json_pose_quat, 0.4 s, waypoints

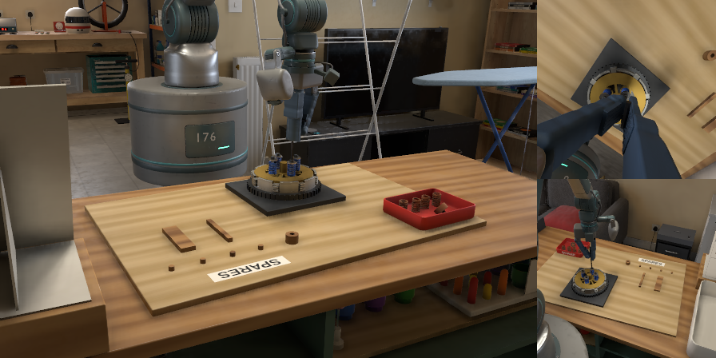R 527 35 160, -3 -1 -100, 37 -93 0, 4. Base. Camera 1462 -563 431, -82 47 -32, 49 87 1
{"arm": {"position": [0.527, 0.035, 0.160], "rotation": [0.003, 0.982, 0.189, -0.017], "gripper": 0.004}, "base": [0.000, 0.000, 0.000]}

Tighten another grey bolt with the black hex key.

{"arm": {"position": [0.527, 0.035, 0.166], "rotation": [0.005, 0.985, 0.171, -0.017], "gripper": 0.000}, "base": [0.000, 0.000, -0.001]}
